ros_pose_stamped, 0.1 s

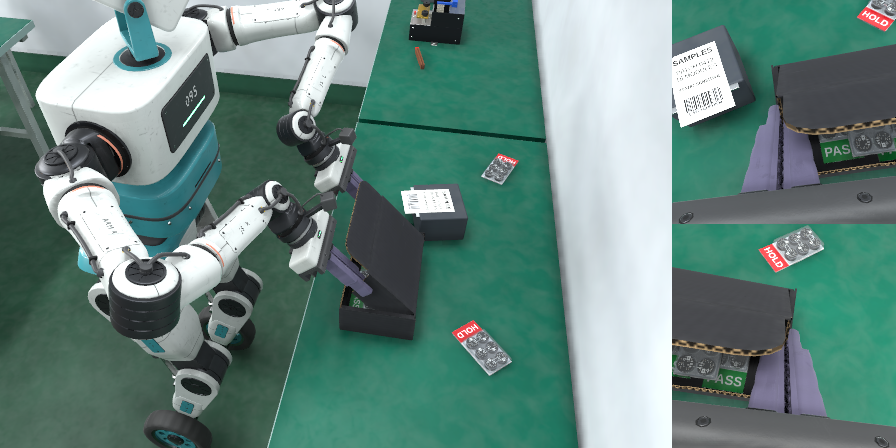R 516 -151 139, 67 4 -74, 8 -100 2, 2. L 505 59 139, 67 4 -74, 4 -100 -2, 2. Base. Camera 628 -815 1004, -17 67 -72, 97 24 0
right_pose: {position: {x: 0.5158, y: -0.1514, z: 0.1387}, orientation: {x: -0.933, y: -0.041, z: -0.359, w: 0.004}}
right_gripper: {position: 0.0017}
left_pose: {position: {x: 0.5047, y: 0.0594, z: 0.1392}, orientation: {x: -0.933, y: -0.013, z: -0.358, w: 0.016}}
left_gripper: {position: 0.0017}
base: {forward: 0.0000, left: 0.0000, turn_left: 0.000}

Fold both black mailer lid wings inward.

right_pose: {position: {x: 0.5159, y: -0.1511, z: 0.1389}, orientation: {x: -0.932, y: -0.041, z: -0.359, w: 0.004}}
right_gripper: {position: 0.0127}
left_pose: {position: {x: 0.5045, y: 0.0590, z: 0.1394}, orientation: {x: -0.933, y: -0.013, z: -0.359, w: 0.016}}
left_gripper: {position: 0.0000}
